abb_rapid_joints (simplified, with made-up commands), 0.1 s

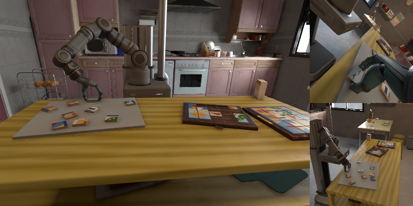R joints 88 47 48 94 -4 76 -126, 326 -237 842, 0 1 -100, 9 100 1, 50, tips 13 8 104, 18 71 105, 3 70 105. Torso joints 490. Base. Camera 1123 -36 1095, -93 12 -33, 12 99 2
MoveAbsJ [87.7,46.6,47.8,94.5,-4.0,76.2,-126.0], v10, fine, tool0;
g_MoveTo 50.3;
Set_thumb [12.9,7.7,104.2];
Set_index [17.8,70.8,105.4];
Set_middle [3.4,70.4,104.9];
Set_torso [490.0];
Set_base [0.0,0.0,0.0];

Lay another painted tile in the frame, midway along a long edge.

MoveAbsJ [87.7,46.7,47.7,94.5,-4.0,76.0,-126.1], v10, fine, tool0;
g_MoveTo 43.3;
Set_thumb [12.9,13.7,104.2];
Set_index [17.8,64.8,105.4];
Set_middle [3.4,65.4,104.9];
Set_base [0.0,0.1,0.0];
